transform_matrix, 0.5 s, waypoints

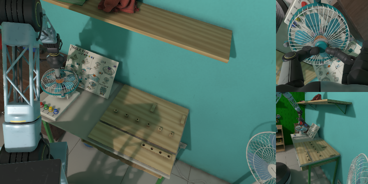R 734 -23 238, 11 1 -99, 99 12 11, 16, tips 0 -19 156, 30 124 157, 0 20 161, -30 125 157. Camera -314 -244 1151, 67 -22 -71, -18 -97 14
matrix: -0.115 0.987 0.110 0.734 0.993 0.115 0.008 -0.023 -0.005 0.111 -0.994 0.238; gripper: 0.016; thumb: 0.000 -0.019 0.156; index: 0.030 0.124 0.157; middle: 0.000 0.020 0.161; ring: -0.030 0.125 0.157

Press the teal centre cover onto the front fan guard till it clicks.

matrix: -0.118 0.987 0.111 0.700 0.993 0.118 0.008 -0.001 -0.005 0.111 -0.994 0.286; gripper: 0.048; thumb: 0.000 -0.038 0.159; index: 0.030 0.125 0.157; middle: 0.000 0.035 0.161
